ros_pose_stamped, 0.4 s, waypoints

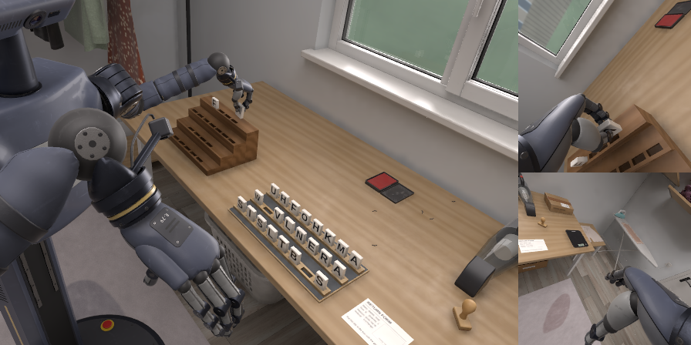R 513 -203 1225, 0 0 -100, 100 0 0, 96, tips 15 -12 123, 21 106 124, 4 106 125, -13 107 122, -28 104 102. L 169 772 972, -13 12 -98, -54 -84 -3, 7, tips 15 -36 124, 23 -58 125, 6 -58 125, -10 -42 56, -22 -41 51. Base. Camera 680 -490 1646, -26 78 -58, 93 36 8
right_pose: {position: {x: 0.5126, y: -0.2030, z: 1.2249}, orientation: {x: -0.708, y: -0.707, z: 0.000, w: 0.001}}
right_gripper: {position: 0.0960}
right_thumb: {thumb_x: 0.0149, thumb_y: -0.0120, thumb_z: 0.1231}
right_index: {index_x: 0.0211, index_y: 0.1057, index_z: 0.1242}
right_middle: {middle_x: 0.0039, middle_y: 0.1063, middle_z: 0.1253}
right_ring: {ring_x: -0.0126, ring_y: 0.1067, ring_z: 0.1216}
right_little: {little_x: -0.0282, little_y: 0.1044, little_z: 0.1022}
left_pose: {position: {x: 0.1691, y: 0.7717, z: 0.9718}, orientation: {x: -0.957, y: 0.277, z: 0.080, w: 0.040}}
left_gripper: {position: 0.0072}
left_thumb: {thumb_x: 0.0150, thumb_y: -0.0356, thumb_z: 0.1240}
left_index: {index_x: 0.0233, index_y: -0.0579, index_z: 0.1254}
left_middle: {middle_x: 0.0062, middle_y: -0.0576, middle_z: 0.1253}
left_ring: {ring_x: -0.0100, ring_y: -0.0424, ring_z: 0.0561}
left_little: {little_x: -0.0217, little_y: -0.0414, little_z: 0.0512}
base: {forward: 0.0000, left: 0.0000, turn_left: 0.000}

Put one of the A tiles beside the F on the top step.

left_pose: {position: {x: 0.0855, y: 0.8230, z: 0.9697}, orientation: {x: -0.956, y: 0.277, z: 0.086, w: 0.039}}
left_gripper: {position: 0.0000}
left_thumb: {thumb_x: 0.0151, thumb_y: -0.0486, thumb_z: 0.1199}
left_index: {index_x: 0.0221, index_y: -0.0507, index_z: 0.1231}
left_middle: {middle_x: 0.0054, middle_y: -0.0511, middle_z: 0.1226}
left_ring: {ring_x: -0.0100, ring_y: -0.0432, ring_z: 0.0553}
left_little: {little_x: -0.0210, little_y: -0.0406, little_z: 0.0519}
base: {forward: -0.0001, left: 0.0000, turn_left: 0.000}
